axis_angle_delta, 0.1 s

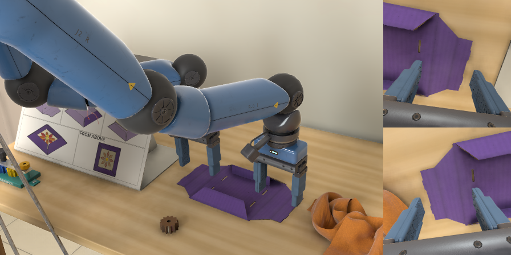R 567 -17 36, -2 3 -100, -55 84 4, 75. L 456 155 36, 3 -3 -100, -55 83 -4, 75. Base. Camera 131 -884 710, 25 84 -47, 94 -32 -7

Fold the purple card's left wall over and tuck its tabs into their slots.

right position: 0.1 0.0 -0.5; rotation: 0.00 0.03 1.00 0.5
left position: -0.1 -0.1 -0.5; rotation: 0.00 0.03 1.00 0.5
base: 0.0 0.0 0.0
